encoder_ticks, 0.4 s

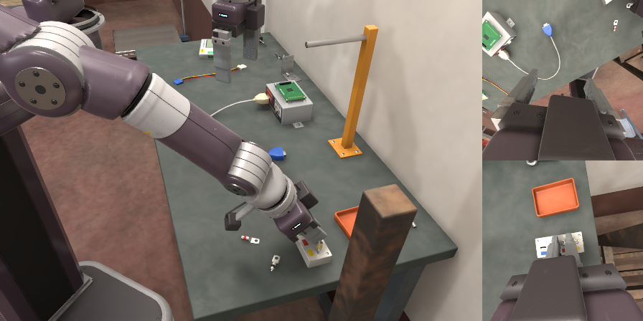R joints -31 71 40 22 36 15 -47, 591 165 46, 41 42 -81, 72 -70 0, 14. L joints 21 12 21 116 0 31 -21, 360 304 254, 0 0 -100, 0 -100 0, 94. Torso joints 800. Camera 703 -313 606, -37 67 -64, 88 48 0
1700,2855,2501,2297,2456,2218,1508,14,2287,2188,2284,3366,2049,2403,1809,94,800

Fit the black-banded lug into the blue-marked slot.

1698,2784,2550,2323,2456,2204,1502,14,2287,2187,2284,3367,2049,2402,1809,94,800
